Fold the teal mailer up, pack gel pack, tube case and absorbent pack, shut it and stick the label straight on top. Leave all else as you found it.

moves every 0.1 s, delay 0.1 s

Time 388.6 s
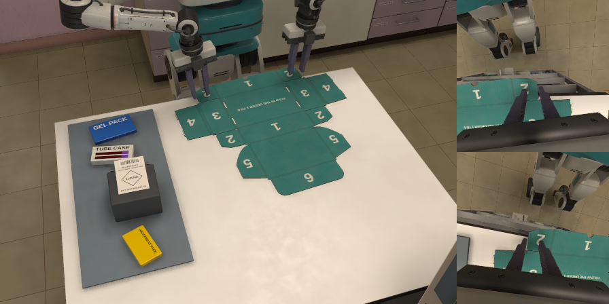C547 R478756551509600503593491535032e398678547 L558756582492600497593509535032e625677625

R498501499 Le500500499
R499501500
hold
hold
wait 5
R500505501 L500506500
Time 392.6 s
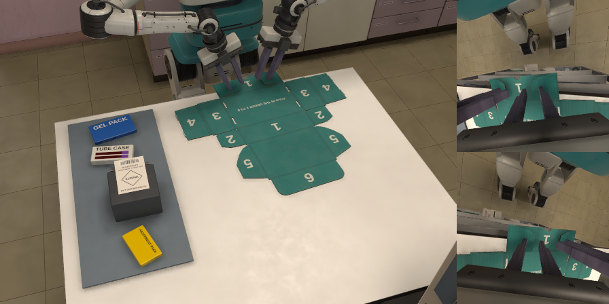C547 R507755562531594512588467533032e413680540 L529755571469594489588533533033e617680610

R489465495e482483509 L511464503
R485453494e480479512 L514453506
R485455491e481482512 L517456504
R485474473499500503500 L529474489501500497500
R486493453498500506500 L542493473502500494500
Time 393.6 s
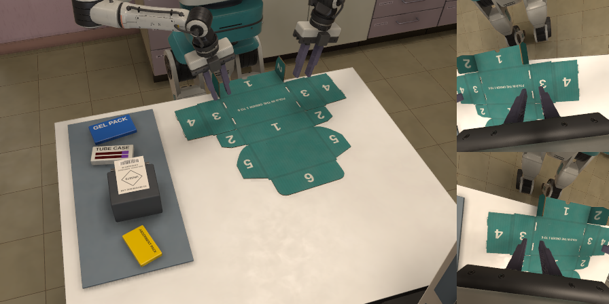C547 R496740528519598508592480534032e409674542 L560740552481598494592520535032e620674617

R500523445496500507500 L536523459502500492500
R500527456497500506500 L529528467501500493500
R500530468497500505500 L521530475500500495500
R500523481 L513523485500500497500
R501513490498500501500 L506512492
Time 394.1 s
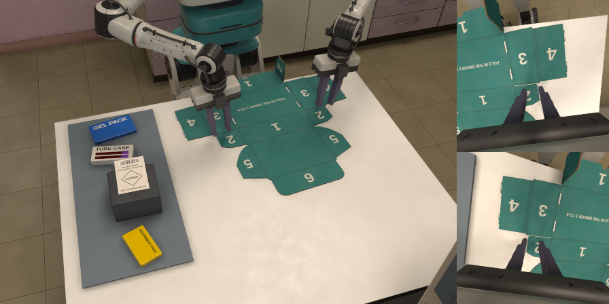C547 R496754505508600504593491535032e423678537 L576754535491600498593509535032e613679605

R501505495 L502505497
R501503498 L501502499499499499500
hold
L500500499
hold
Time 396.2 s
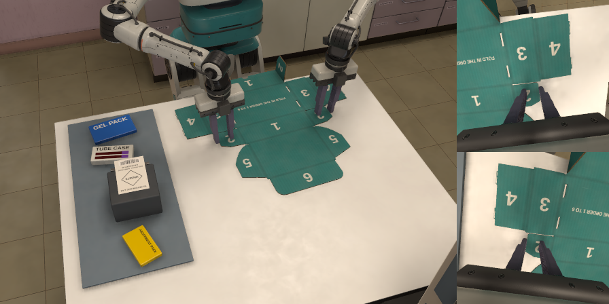C547 R497758505506600502594494534033e426680536 L575758533494600498594506535033e611681602

R508483504500500499500 L492483497500500501500e496490497
R512474504505500485500 L488474495495500514500e513494516
R518471507508499479500 L482471494492501521500e518501520
R524475509508499479500 L476475492492501521500e514504516
R529484511506499483500 L470484490494500517500
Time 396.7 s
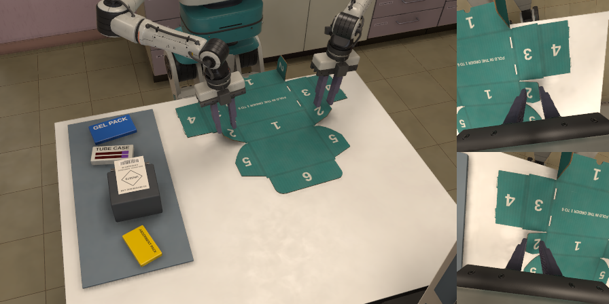C547 R500748506514599505593485533033e424677537 L572748532486599495593514534034e612678604

R534492513505500487500 L465492488496500513500
R537504514 L463504487498501508500
R535515514503499497500 L465516488
R530526512e520508496 L470527490
R523535509 L477535492
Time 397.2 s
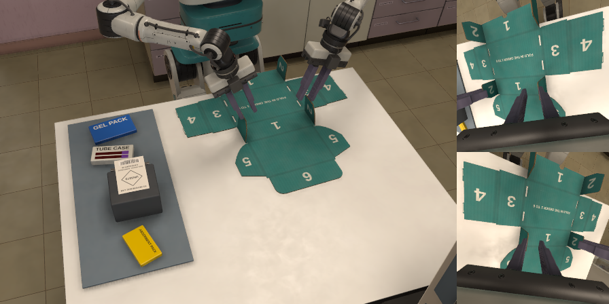C547 R517740512533594510588465532031e427679536 L555740527468594488589534531031e610679601

R521530506 L481530492
R513525506 L488526496
R506517503 L494518498
R502507500
L498504499500500501500
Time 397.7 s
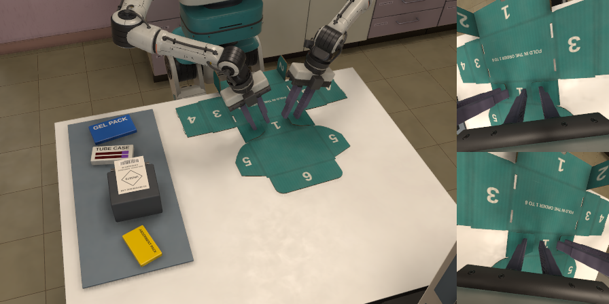C547 R525755516532594512588466532032e434684535 L548755524469594489589533532032e606685596

hold
R501501500 L500501499
R496484498 L505485501e505489506
R490464496 L512465504
R485452495 L516452506
R485456494500500502500e492478504 L513456509499502499500
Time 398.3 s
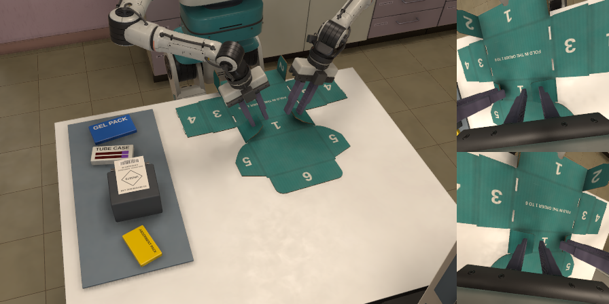C547 R523748515532594512588466532032e432681535 L550748524468594489589534532032e607681598

R487477484502499510500e520480501 L498478520496514494500
R490498476505498519500 L483500532492527488506
R493507477505498520500 L481509532492528487500
R494508482504498517500 L484508527493523489500
R493508483503499515500 L485506524494520490500e499492501
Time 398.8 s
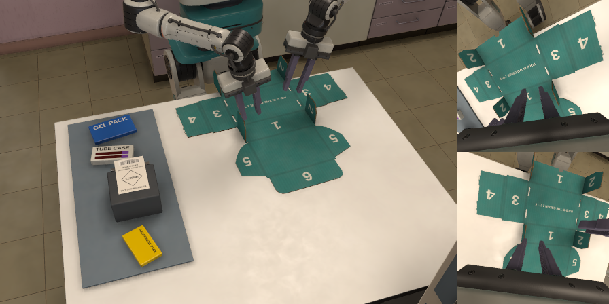C547 R517737506512598517593483532032e446674536 L548738536478597487597522500038e610675603

R494513487502499513497 L484507526494522490500e497491499
R495527497501499509500 L480509533492528487500e495491497
R496534503 L475511539490534485507e491489494
R497525503 L473511541490536484500e486489489
R499511501499500500471 L474512541490535483500e481488484
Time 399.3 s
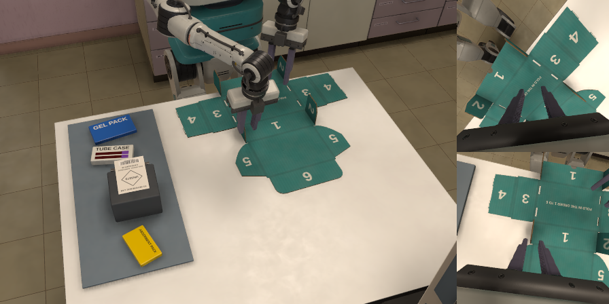C547 R514748502493597522594500534029e464680539 L537743553493598479587496452045e608670602

L475513541489535483500
R500501500 L477519539490533485505
L481533531493526488500
L487539521496518492500
L493526510498509497500
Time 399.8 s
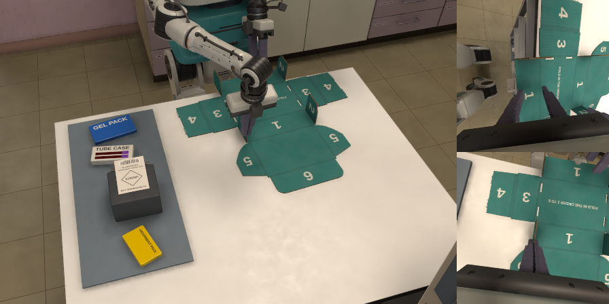C547 R513750502493597521594500533002e463681539 L525753574504592462539463415050e593667589

L498512504
hold
hold
R500502500 L501500497
R500504500 L502500494
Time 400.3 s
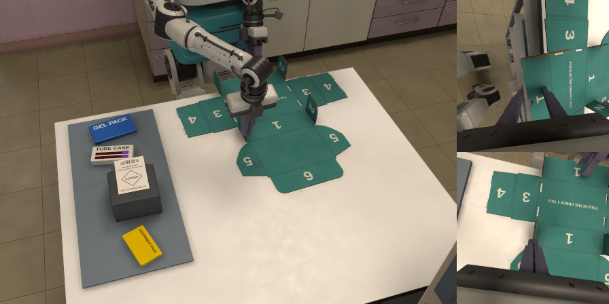C547 R513750502493597521594500534002e463681539 L523760576503591460531461413050e589672586

L503500493
L502499494
L501496496
L500491498
L501484497
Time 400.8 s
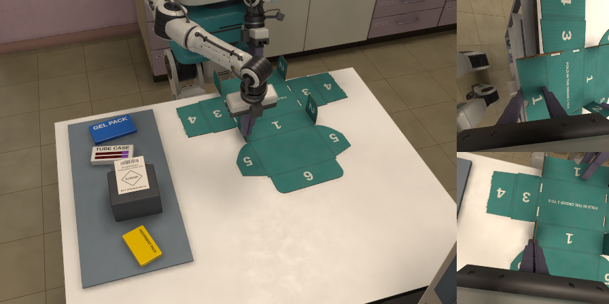C547 R513750502493597521594500534002e463681539 L524760574503592460531461413051e591671587

L502480494500500500493
L503479491503500500500
L503480489506499502469
L504481484512499505500
R502505504 L505484481518499507490
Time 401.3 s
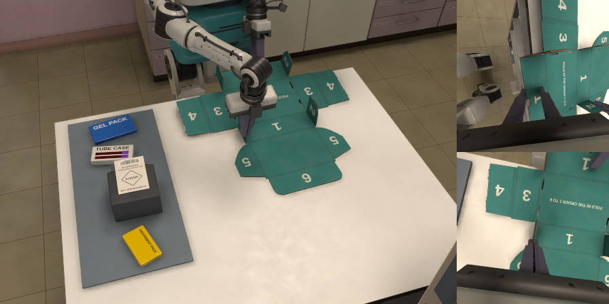C547 R513750501493598520595501532002e463681539 L525750573502594466531467411025e595665592

L506489479519499507500
L506495480516499507500
L503505485508500507500e507511503
L499515492501500507500
L496520495497500506500
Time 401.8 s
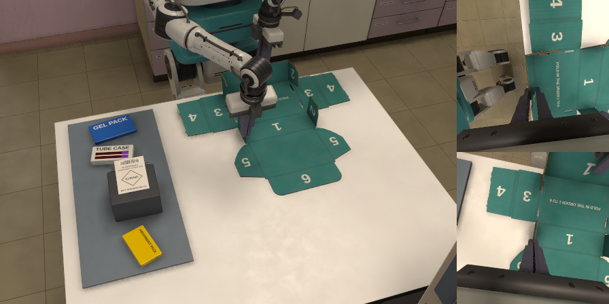C547 R513750501492598521595501532002e463681539 L527746564490599494533497406016e603669597

L496519496497500506484
L497513498500499505500
L499507501502499502500
hold
L500503503502500500500
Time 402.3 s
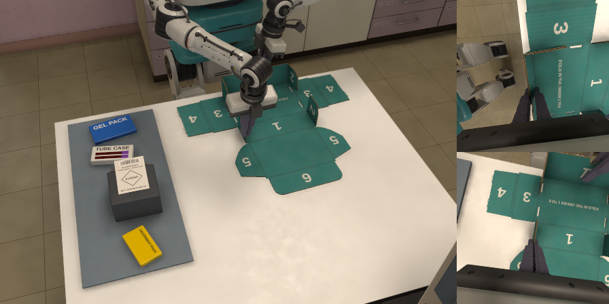C547 R513750502493597521594500533002e463681539 L525752563481598491534498406003e606675598

hold
hold
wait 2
R500500500494500499500 L500502501
R500495501487500496500 L500501500
R500492502483500494500 L500501498
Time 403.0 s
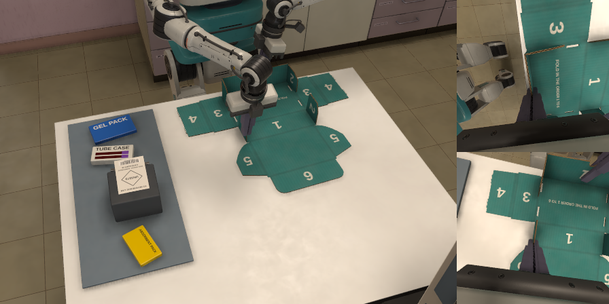C547 R513750503493598519594500533002e460680538 L525752563481598492533499406003e606675598

R499490503481500493500 L500501497501500500500
R498489504478500493500e458477501 L501501497
R497489506475500493500e463477504 L501501496
R496490508475500492500e469479506 L501501497
R496491509475500492500 L501501497
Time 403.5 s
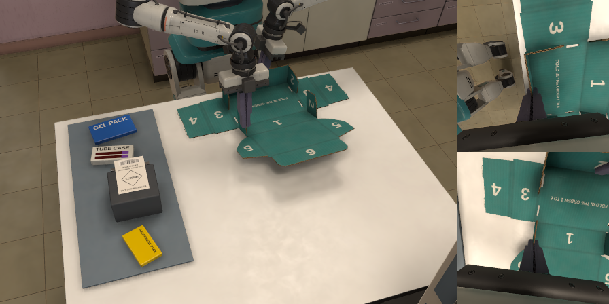C547 R513745505505598480595502533002e437669537 L525752561480598493533500406003e606676598

R496493509476501493500 L500501496
R496495509476501493500 L500501496
R496496510476500493500 L501501496
R496498510476501492500 L501501496
R496500510476501492500 L501501496
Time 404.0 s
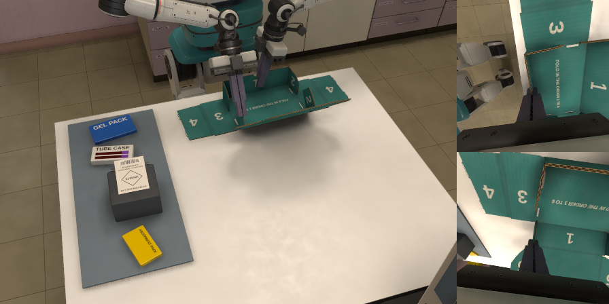C547 R510741511518576438595502530002e429664539 L526752559480598493533500406003e605676597

R496502510475501492500e526517493 L501501496
R496504509476500492500e533523494 L501501495
R497505508476500492500e536531494 L501501495
R497507508477500492500e538538497 L501501496
R498507506483500494500e527533499
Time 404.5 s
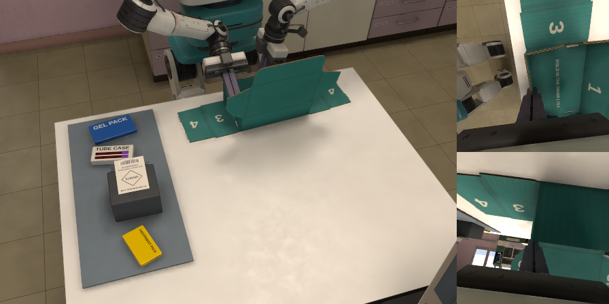C547 R508741517527536411596501529002e443675536 L526752557480598493533500406003e605676597

R499506502492500497500e509523500 L500501499
R500505499
hold
R500505499498500500500
hold
L500501499501500500523
hold
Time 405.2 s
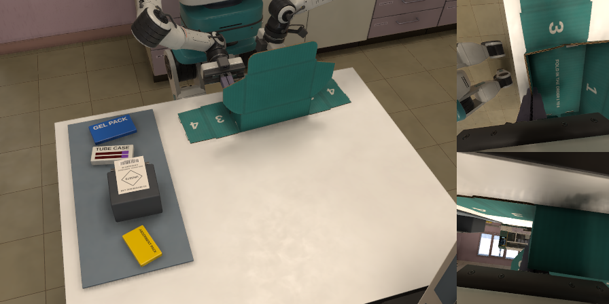C547 R508742519528521406596500529002e449684535 L526752556480598492534499406003e605676597

hold
hold
hold
hold
L500498500
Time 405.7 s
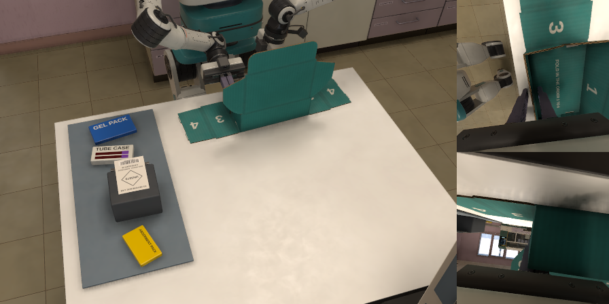C547 R508742519528521406596500529002e449684535 L526753556480598493534500406026e605676596

L500479500
L501455499500499500496
L514451500502493502500e510478516
L531461501505486505489e521486527
L547478502508479508500e531500537
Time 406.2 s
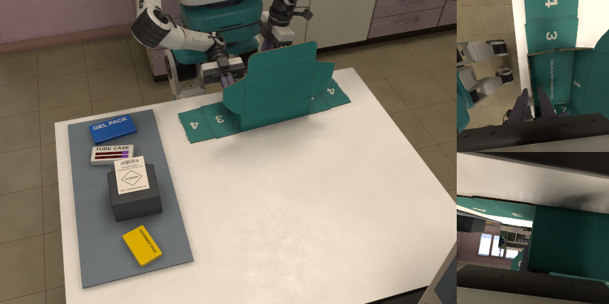C547 R508742519529520406596499529002e449684535 L530736557479597493540502409020e607670600

L557492502509475509494e534511543
L561500502510473509500e531515544
R500505499498501499500 L561502502510472509493e525513543
R499505498499501498500 L560503502510472510500
R498505498499501496500e495512498 L560504503510471510500
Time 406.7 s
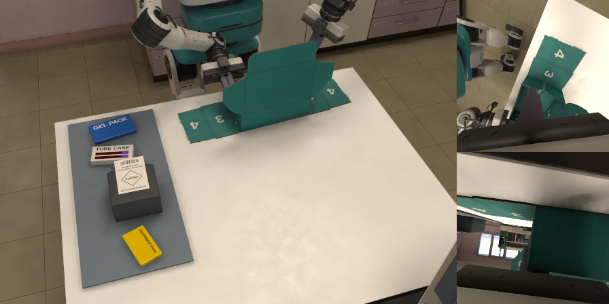C547 R508742519529520406596499529002e449684535 L561732558464593495576526440000e623674623

R498505498500501495500e491515499 L555511504511469510500
R497505498500501495500e490515499 L548520504511468511500
R498505498499501496500e492515499 L543527505511467511500
Re496514500 L539530506512467511500
L531534504510473509500
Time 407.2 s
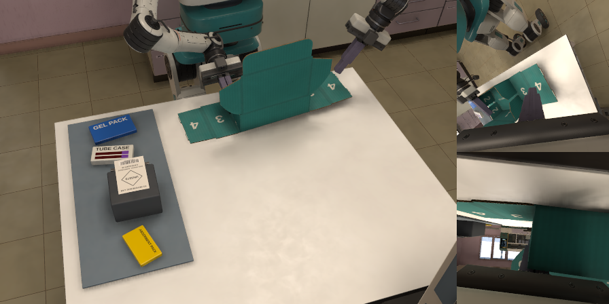C547 R507742518530521407595493529002e444688535 L589742561449585487586551499000e629682642

Re498513500 L523537502507480506500
L514531502504488503500
L507517501502494501500
L503507500501497500500
L501503499
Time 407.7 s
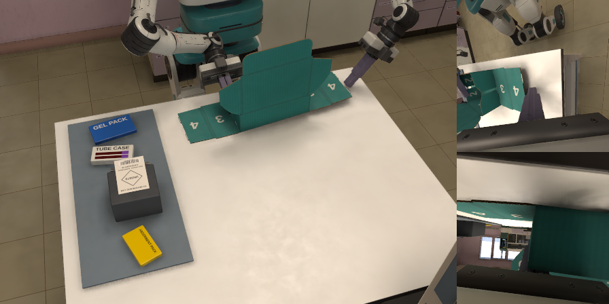C547 R507742518530521407595493529002e441690535 L598756562446582481577557527000e630687648

L500501499
hold
hold
L486499497500499500500
L474496495
L475484494500499500500
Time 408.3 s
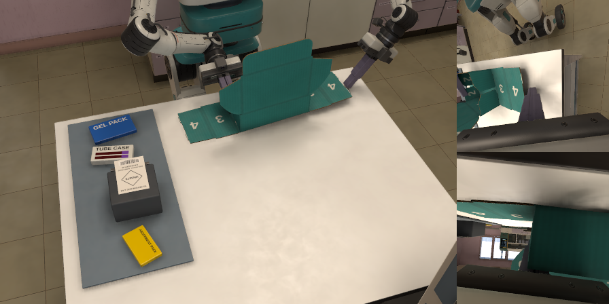C547 R507742518530521407595493529002e441690535 L596756562446582481577557528000e630688648

L480469493499500501510
R503505500498499499500e502510501 L478464492500500501507e499488495
R503505500498499501500e501511501 L478466492500500501520e499487491
R504505500497499503500e503511501 L476469490501500499500
R504505500497499503500e503510501 L473473489502500496530
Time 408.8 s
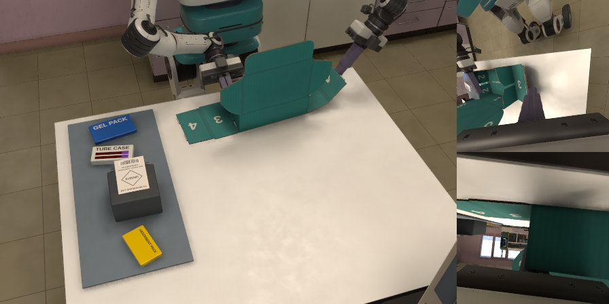C547 R506742518528520406596496528002e441692535 L584742558447582480577557529008e630683646

L469477488503500491500
R503505500498500500500 L467482487505500487500
L465488486505500486500
L465495486504500488500
L473507490503500493500e486488471
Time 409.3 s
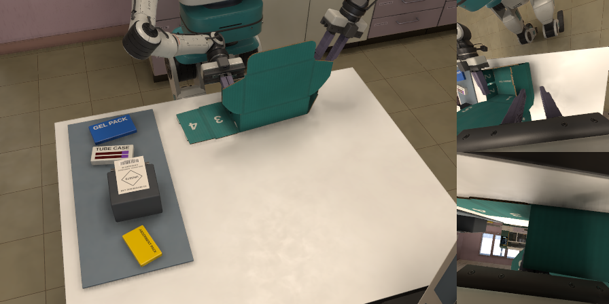C547 R507742519527520406596499528002e442694535 L568730552463592486586540532038e625673629

L482517493e492498483
L487520494e496503490
L488519495
L489519496
L492519497501500497500
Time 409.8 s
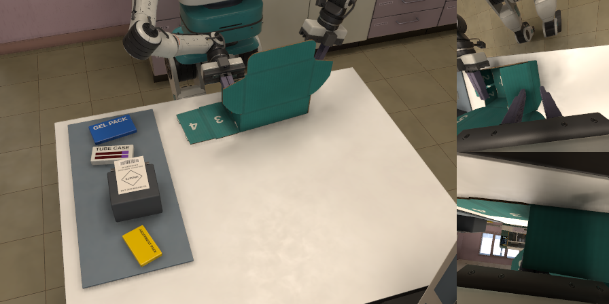C547 R507742519527520406596499528002e442694535 L557736548468594488588534533038e620671618

L496519498504500492500
L499518500506501487500
L502518501507501483500
L505518501507500482500
L504523501505500485500
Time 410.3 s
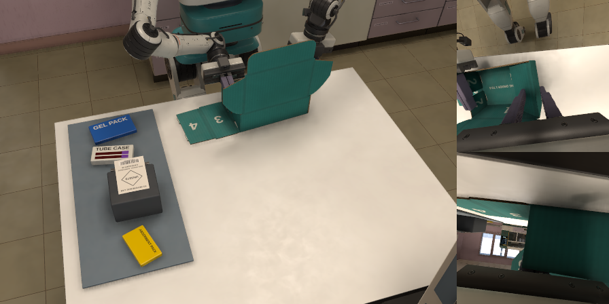C547 R507742519527520406596500528002e442694535 L554744547485599494592516534038e613669608

R501505499499499500500 L501527500503500490496
L500523500502500495500e490504488
L501515500501500498486e496502495
L503507500
L506505502501500500490
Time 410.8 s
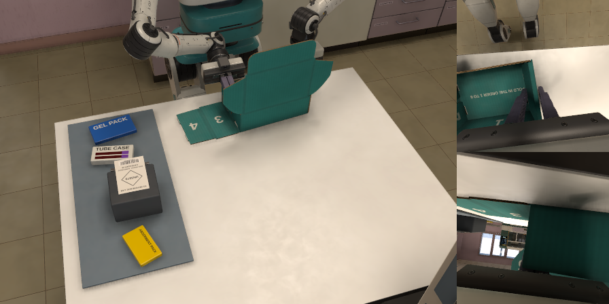C547 R508742519528520406596499528002e442693535 L554754547500600499594500535027e605669599

L507505502501500499490
L506504502501501498490
L506504502501501497490
L505504501501501497491
L504504501501501497492
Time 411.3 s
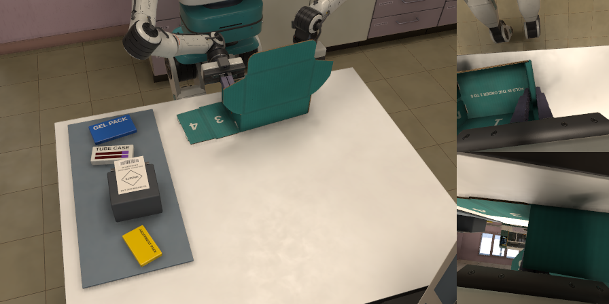C547 R507742519528520406596500528002e442693535 L555754547497600499593503536016e607669601

L503504500501501497493
L501504500500501498495
hold
L501504500500501500500
hold
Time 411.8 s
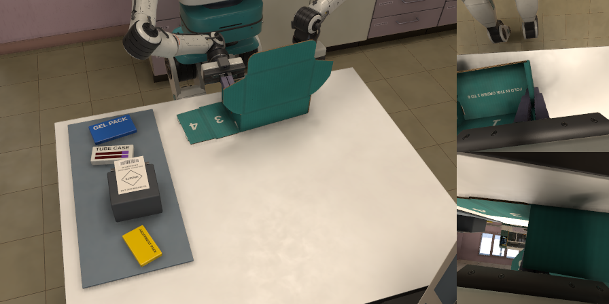C547 R507742519528520406596500528002e442693535 L556754548500600500593500536009e606669600

L501504499500501500504
L500508499
L500512500
L501516500
L501519500
L501520500
L501518500500502500504
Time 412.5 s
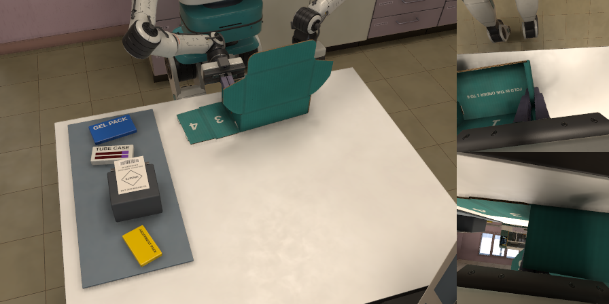C547 R507742519528520406596500528002e442693535 L556754548500600499593500536010e606669600

hold
hold
hold
hold
R501503499e499507501 L500513501
R501501499499500500518e496507500 L500509501
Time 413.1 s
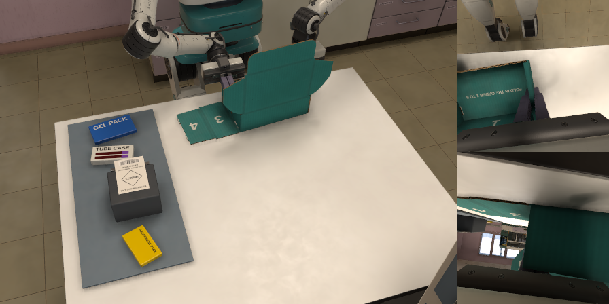C547 R507742519528520406596500528002e442693535 L556755547501600499593500536009e606669600

L500505501
L500502501
L500501500
R499500499501499500500
R498490498511498504500
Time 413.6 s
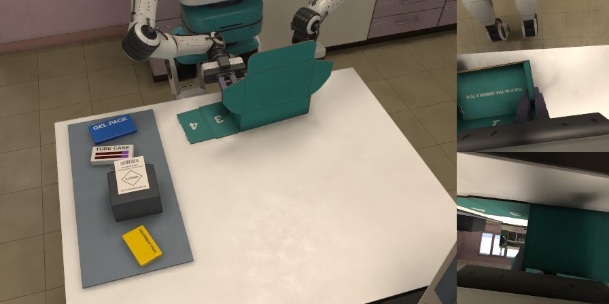C547 R508742519528520406596499529020e441695535 L556755547501600499594500535009e607669600

R497478499522496508500
R490476502528494507500e441452509
R482482505529492504490e429459520
R472490506529492501500
R463497507529492498480
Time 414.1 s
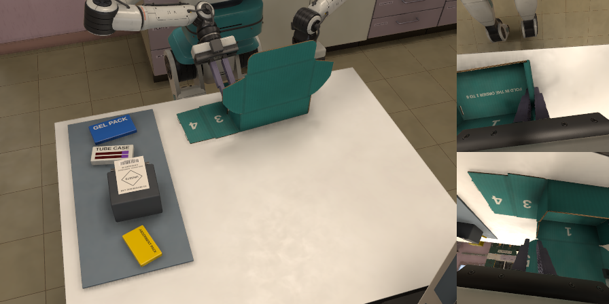C547 R502733520533560427593495537020e416677539 L556755547500600499594500535009e607670600

R458502507529492496500 L500501501500500502500
R457504505530492495500 L500501501500500504500
R459510500530492494500 L501501501499500505500
R460518493530492494500 L501501501499500505500
R461527487530491495500
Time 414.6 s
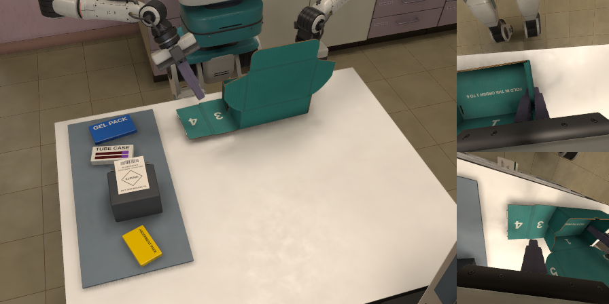C547 R479735521547584474585465539000e379680564 L556754548495600497594505535009e609671602

R463533483529491496500 L500501500501500502500
R471537484524493496500
R480539488517495497500e515505482
R488531493509497499500
R493517496504499500500
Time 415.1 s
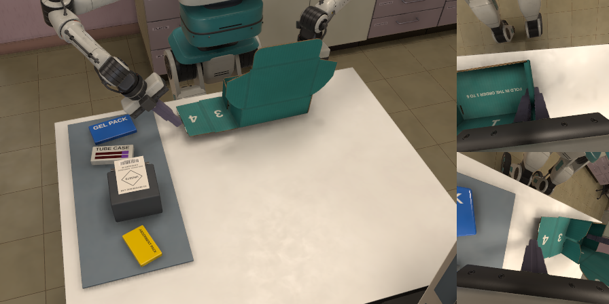C547 R463753513554582517577443530000e381685561 L556754548493600497594507535009e610671604

R497508498502500500500
R499503499
R500501500
hold
hold
R511500508
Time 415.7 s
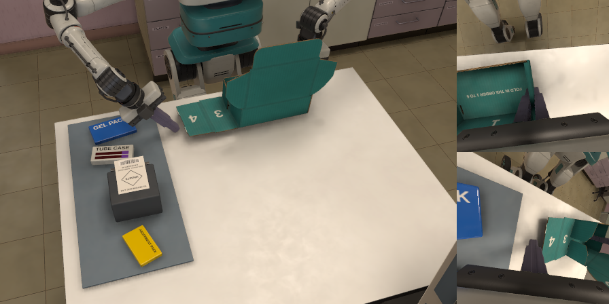C547 R462756513554582520577442528000e383686559 L556754548493600497594507535009e610671604

R522496515
R521483513500499501500
R517470508500499500510
R520465508501499499507 L495501498501500500500
R522466508501500500520 L496501498501500499500
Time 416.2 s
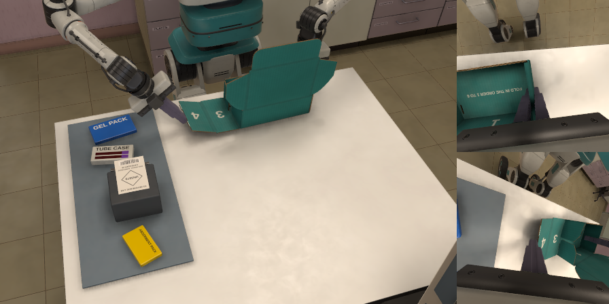C547 R469749517553582519577443529000e383684559 L557754548495600498594505535009e610671603

R525469509500500502500e510484492 L498501499502500497500
R528473510498499504534e514482489 L498501499502500497500e491495492
R530477511497499508500 L499501500501500498500
R533482513496500512500
R536487513495500514500
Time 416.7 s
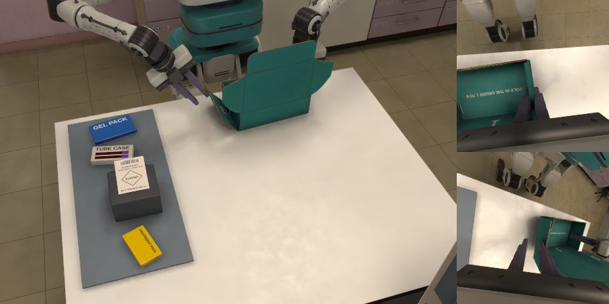C547 R483733522548586518581449530037e390676553 L556754548500600499594500535009e607669600

R535493513495500512500
R527506510497500507500
R518517507e517497492
R513521505
R512519504
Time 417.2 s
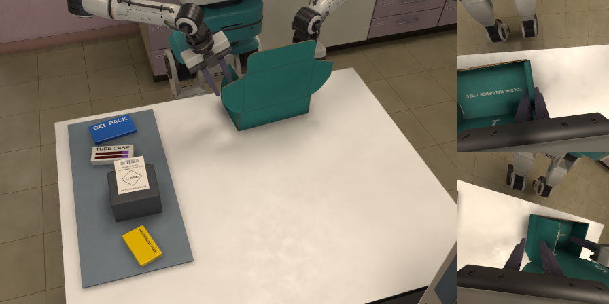C547 R499733529532594512588466533038e406668545 L556755548500600499594500535009e607669600

R511519504500500501500
R508518503499500503500
R504518502498500508500
R501517501496500513500
R498517499494500517500
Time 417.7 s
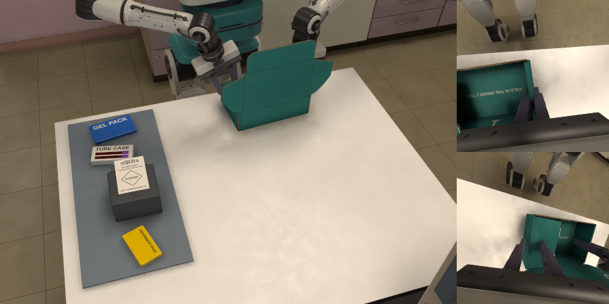C547 R504741530528596510590471533038e413668542 L556755548500600499594500535009e607669600

R496518498493500519500e539485495
R497523499495500515500
R499526499496500510496
R499523499
R500515500499500502486
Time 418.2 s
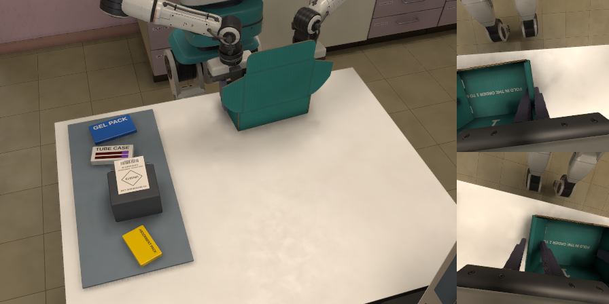C547 R504751530502600501594498535038e431664539 L556755548500600499594500535009e607669600

R498507499
R496502498500500501484
R495502498
R496502499500500501490
R498502499500500501491 L500501500501500500500
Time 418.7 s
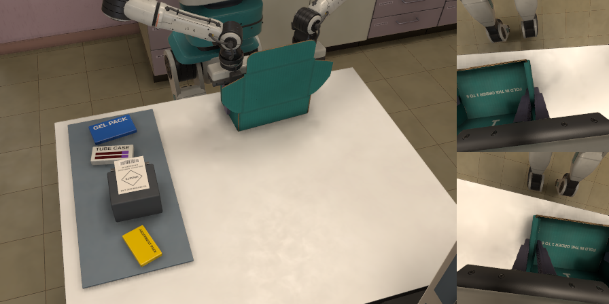C547 R503754530501600500594499535017e431666538 L556755548500600499594500535009e607669600

R498501499500499501492
R500501500500499501495
R501501500500500500495
R501501500500500500495
hold
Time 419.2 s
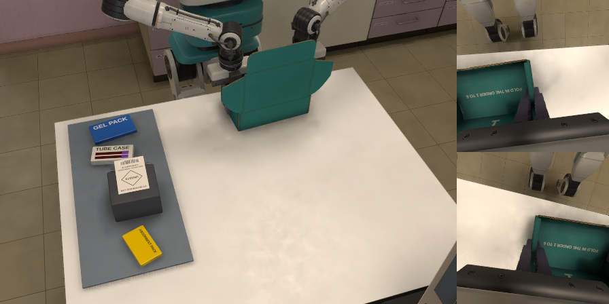C547 R503754530500600500594500535009e431666538 L556755548500600499594500535009e607669600

hold
hold
R501506500500500500504
R501510500
R500515500
R500519500
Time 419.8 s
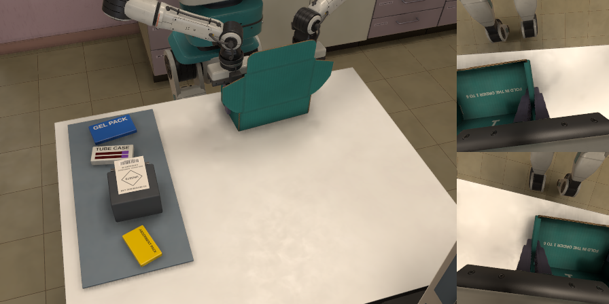C547 R503754530500600500594501535008e432666538 L556755548501600499594500535009e607669600

hold
R500518501501500500504
hold
hold
hold
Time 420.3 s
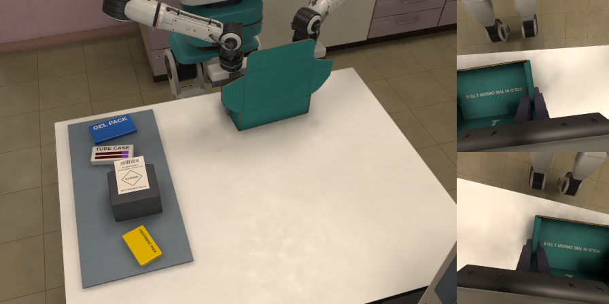C547 R503755530500600499594501535009e432666538 L556755548501600499594500535009e606669600

hold
R500512501
R500508501
R500504501
R500501499 L499501497
R497500491e498500500 L496501488
R495500481e497501500 L494501478
